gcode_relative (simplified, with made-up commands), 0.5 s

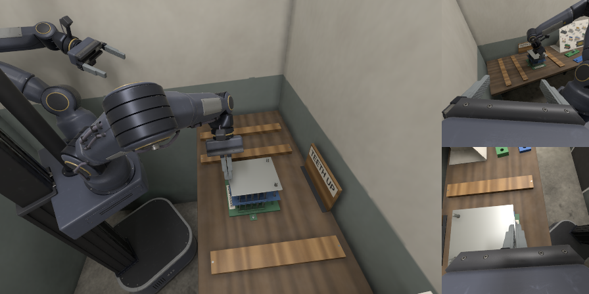R 341 -444 988, -31 -45 -84, -81 59 -1, 3. L 263 60 1241, 53 -74 -43, -84 -52 -14, 110. Base. Camera 95 -754 1508, 42 57 -70, 75 -66 -8

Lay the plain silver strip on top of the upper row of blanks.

T1 G91 G1 X-0.3 Y-0.3 Z-0.6 A0.3 B0.3 C0.0 S23.7
